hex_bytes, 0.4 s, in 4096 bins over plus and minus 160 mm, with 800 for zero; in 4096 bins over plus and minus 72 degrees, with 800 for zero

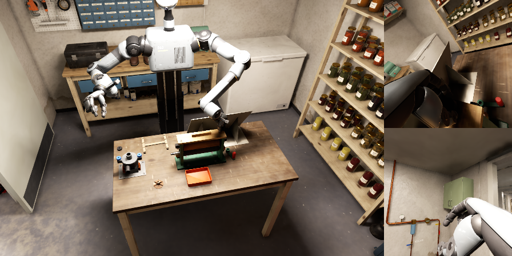R -425 731 914, 31 57 -76, -50 -59 -64, 19, tips 16 22 123, 26 70 125, 6 44 75, -13 40 67. L 191 1037 1172, 0 100 1, -52 0 -86, 24, tips 17 -28 123, 25 -68 124, 6 -69 125, -14 -43 57. Base. Camera 1288, 1 66 75, 100 -1 0

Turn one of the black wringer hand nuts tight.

800800800800800800CE38008008008008008008008008008008008007FB8017FE7FF8047D4BC881C8CE8348017A081B80077482B800800800800800800
